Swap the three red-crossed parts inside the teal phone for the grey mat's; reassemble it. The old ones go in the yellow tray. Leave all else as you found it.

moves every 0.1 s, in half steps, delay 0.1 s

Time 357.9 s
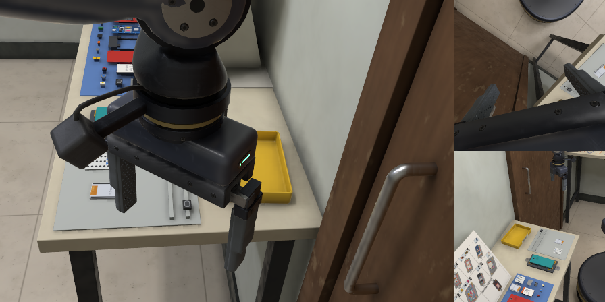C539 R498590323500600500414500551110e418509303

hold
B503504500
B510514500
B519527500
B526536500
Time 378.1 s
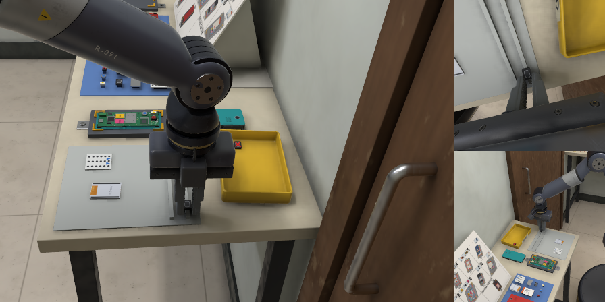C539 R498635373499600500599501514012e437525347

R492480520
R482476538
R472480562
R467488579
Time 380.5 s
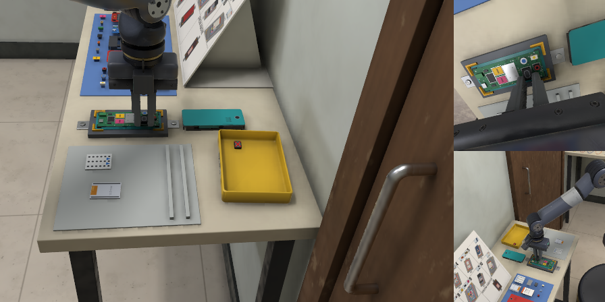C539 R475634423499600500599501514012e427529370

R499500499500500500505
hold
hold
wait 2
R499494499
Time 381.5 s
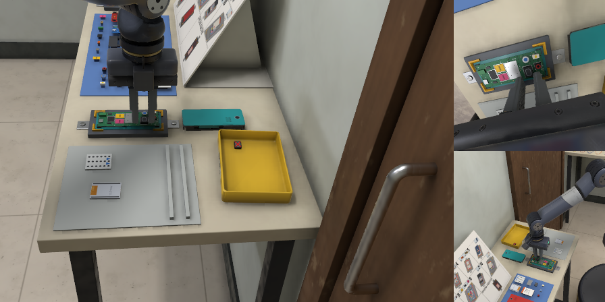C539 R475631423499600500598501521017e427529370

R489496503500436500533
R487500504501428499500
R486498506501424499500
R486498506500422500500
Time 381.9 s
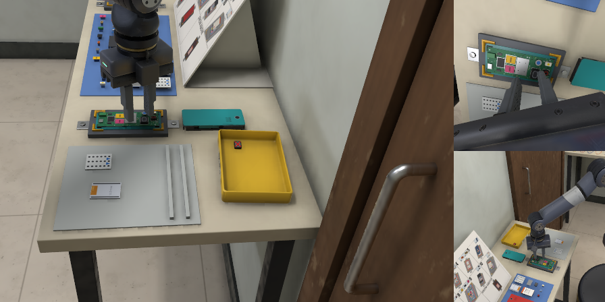C539 R472630425500600500571500570037e425528370

R487500504500424500500
R487500504500424500500
R486498506500424500500
R489498506500430500500
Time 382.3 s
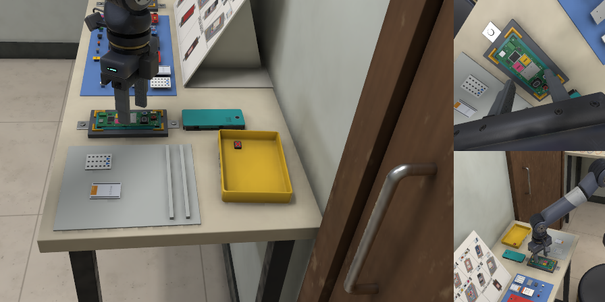C539 R469631426500600500528500596050e424527370

R490502504501438501500
R493510501501458501500
R497518500500480500500
R499518499500492500500
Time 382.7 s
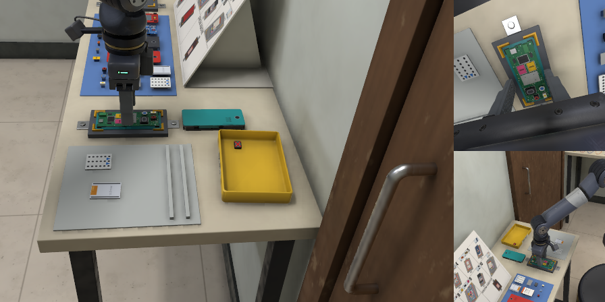C539 R468633427500600500488500599050e423528371

R499514499
R499508499
R499504499500500500485
hold
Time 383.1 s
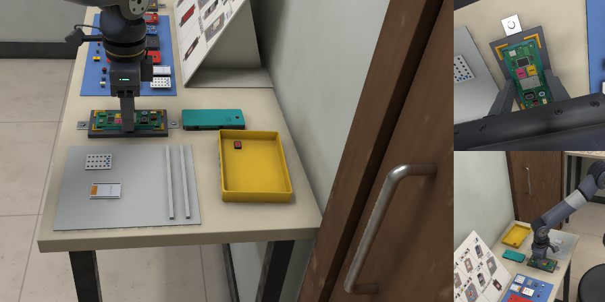C539 R467635427500600500487500599048e424529372

hold
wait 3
R500492497501500499490
R504486493
R515484476500500497500
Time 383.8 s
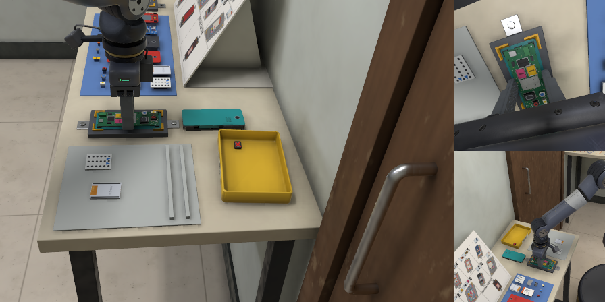C539 R467635427500600500486500599042e424528372

R531486455500500494500
R546492433501500493500
R558498419500500492500
R549510430500500492500
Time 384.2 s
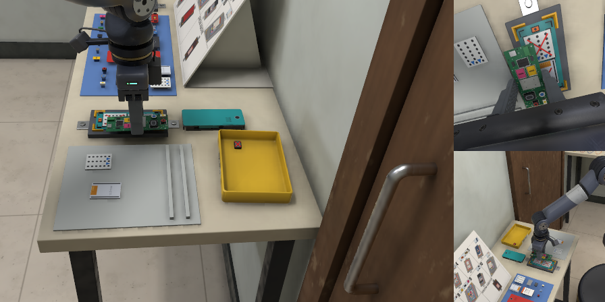C539 R476632416504600501486500599042e425525364

R535518447501500493500
R518520470
R507514490
R500508497
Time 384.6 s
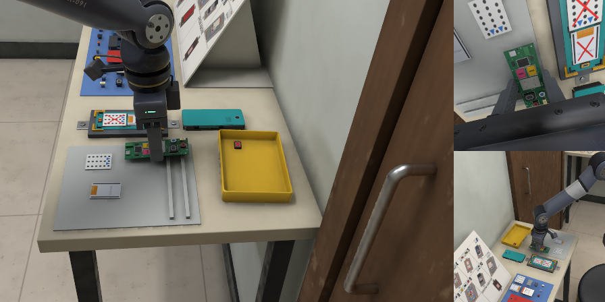C539 R483635407508600502486499599042e428525362

R499504499500500500510
R499500499500500500506
hold
R500498500
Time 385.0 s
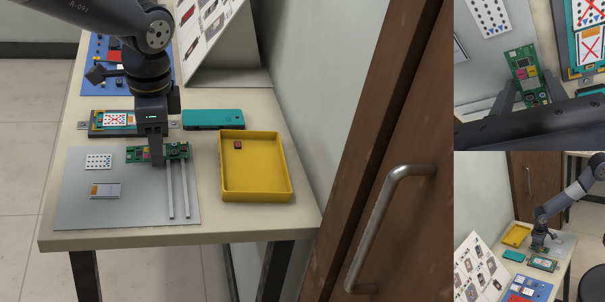C539 R483637406508600501486500599048e428525362

hold
hold
R499494499
R499488499
R497478500
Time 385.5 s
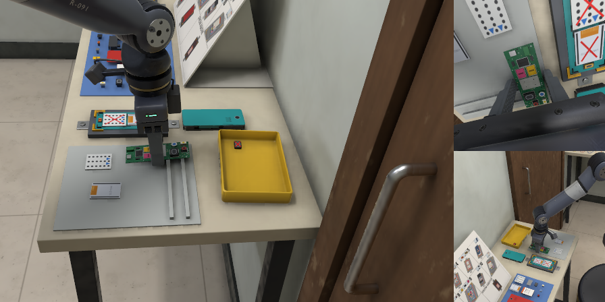C539 R483636407508600501486500599048e428525362

R496470504
R487474524500500503500
R479484547500500506495
R469494568499500507500
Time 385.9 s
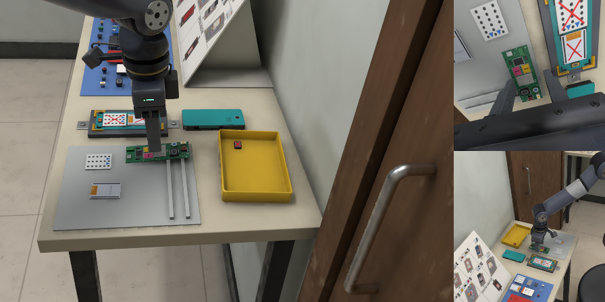C539 R480631412506600501486500599046e426525363

R464500579499500510500
R468512569500500508500
R478520545500500506500
R487518524
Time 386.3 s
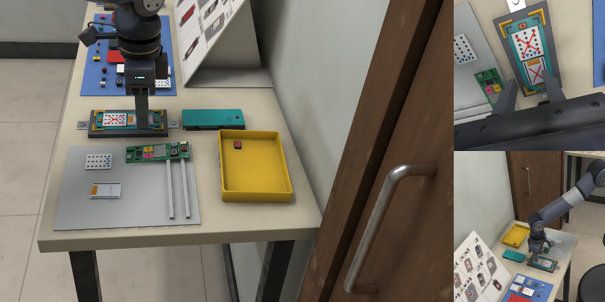C539 R474633425501600500486500599043e426528370

R496512507
R499508499
hold
R500500497
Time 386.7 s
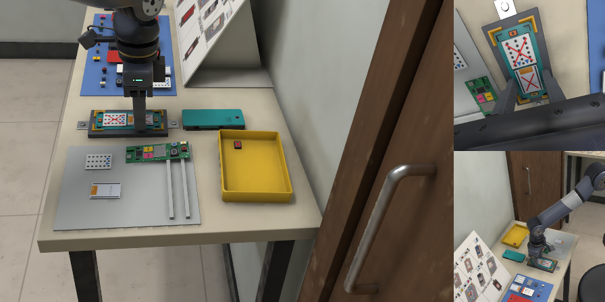C539 R473635428500600500486500599043e427531373

R500500497500500500487
hold
hold
hold
hold
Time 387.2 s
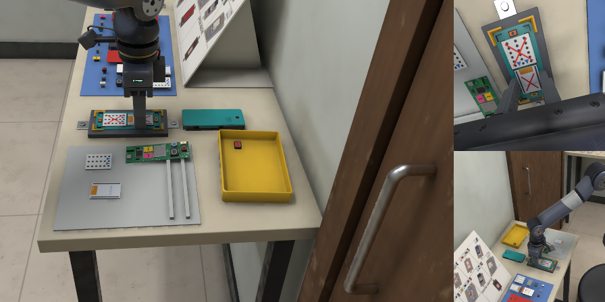C539 R473635428500600500486500599034e427531373

R500500497500500500494
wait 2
R499494499
R501488499
R507478496
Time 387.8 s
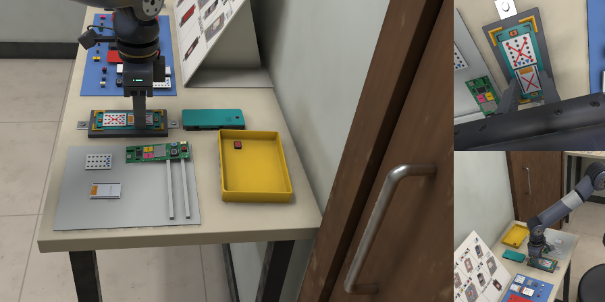C539 R473635427500600500486500599033e427531373

R515474490
R538480479500502500500
R562490466500504500500
R580496456500504500500
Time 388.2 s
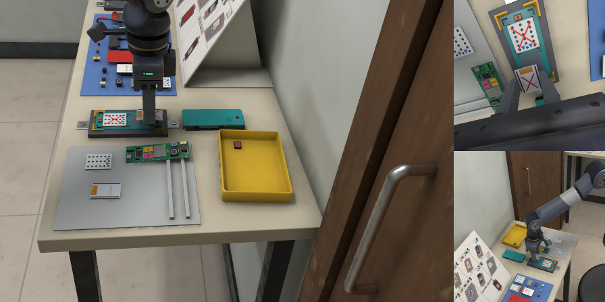C539 R479631424500600500487500599033e428530371

R589496450500504500500
R592498450500506500500
R592500450
R592500450500504500500
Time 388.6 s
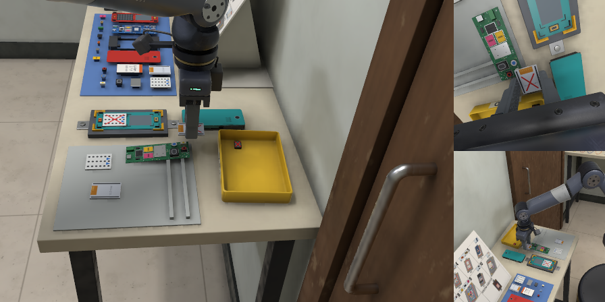C539 R502630413499600500491500600033e441537366

R585500454500504500500
R566504464500504497500
R545510474
R523518486
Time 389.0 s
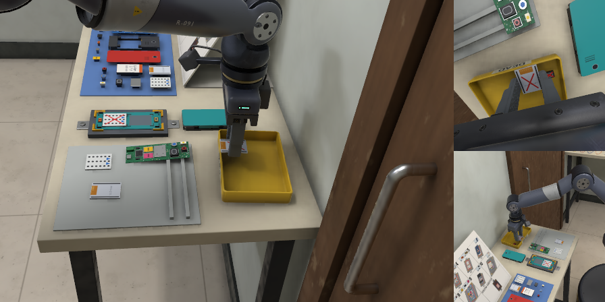C539 R516631407500600500494500600033e448543364

R506526494500502500500
R499522499
R499512499500500500500
R499504499
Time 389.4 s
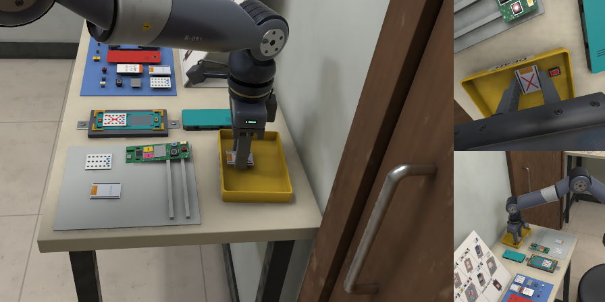C539 R518636405500600500494500600033e451546364

R499502499500500500510
R499500499500500500505
hold
hold
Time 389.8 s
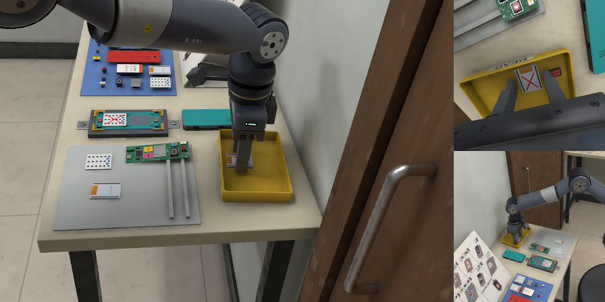C539 R518637405499600500494500600038e451546364

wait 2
R497494500
R497486500
R496476499
R489468494
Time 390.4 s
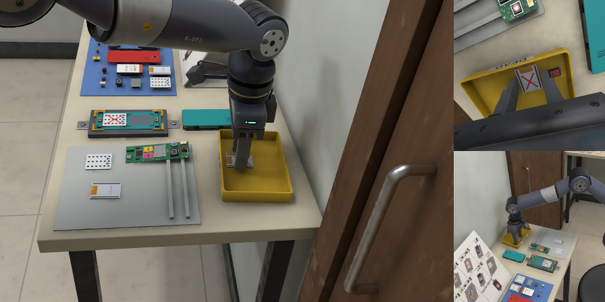C539 R518636406499600500494500600038e451546364

R465474485
R439486473500498500504
R418492467
R404496461500498500500
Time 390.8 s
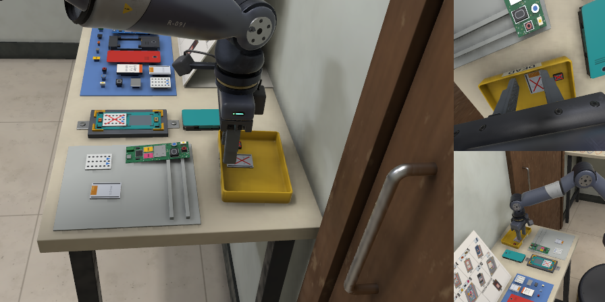C539 R511631402500600500494500600039e445538361

R398498458500498500500
R397500457500498500500
R397500457499496501500
R398502458
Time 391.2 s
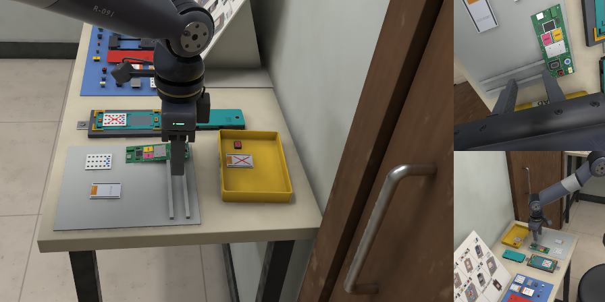C539 R487631392500600500492500600042e427521353

R406510461
R416516465501498501500
R445514476
R473508487
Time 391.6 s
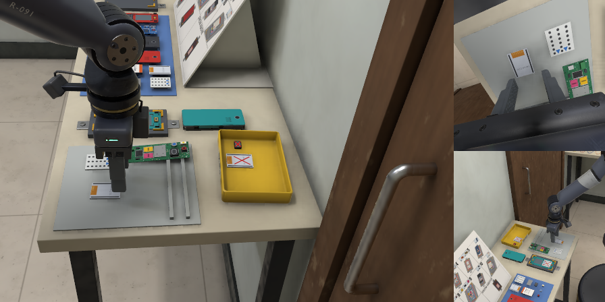C539 R469633384500600500490500600042e419516348

R489502494
hold
hold
R500500500
